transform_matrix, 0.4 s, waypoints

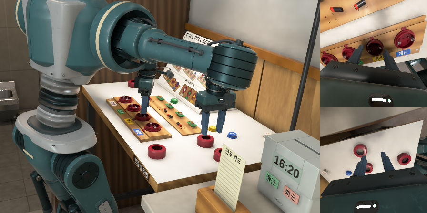R 280 -355 117, 0 0 -100, -94 34 0, 42. L 329 -8 64, 1 2 -100, -77 -64 -2, 59. Base. Camera -546 -920 575, 67 64 -37, 71 -70 7
right matrix: -0.340 -0.940 0.003 0.280 -0.940 0.340 0.002 -0.355 -0.003 -0.002 -1.000 0.117; gripper: 0.042
left matrix: 0.642 -0.767 0.006 0.329 -0.767 -0.642 0.022 -0.008 -0.013 -0.019 -1.000 0.064; gripper: 0.059
base: 0.000 0.000 0.000

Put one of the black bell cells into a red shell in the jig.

right matrix: -0.340 -0.941 0.003 0.280 -0.941 0.340 0.002 -0.355 -0.003 -0.002 -1.000 0.116
left matrix: 0.156 -0.987 0.036 0.374 -0.976 -0.148 0.161 -0.023 -0.154 -0.061 -0.986 0.072; gripper: 0.019
